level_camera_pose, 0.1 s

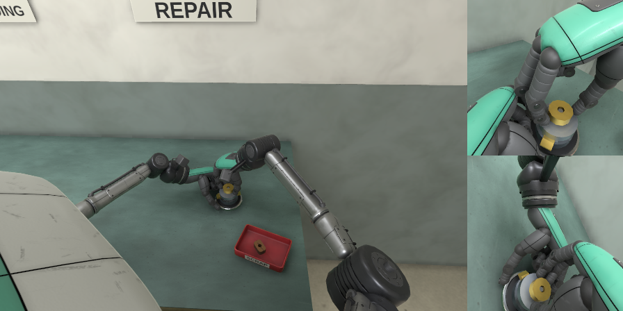R -27 626 576, 1 100 0, -72 1 69, 31, tips 14 23 125, 25 69 125, 6 70 126, -9 40 60, -21 39 54. L -40 674 578, 56 71 -42, -59 0 -80, 46, tips 16 -8 125, 15 -94 126, 6 -45 63, -10 -43 56, -22 -41 51. Base. Camera 687, -1 66 75, 100 2 0
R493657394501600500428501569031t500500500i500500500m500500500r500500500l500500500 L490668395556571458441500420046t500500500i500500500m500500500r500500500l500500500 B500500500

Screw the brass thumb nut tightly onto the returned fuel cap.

R493656394501600500404500528032t501503500i499498500m500498500r500500504l500500504 L490669395556571458441500420031t500475497i502526500m500500501
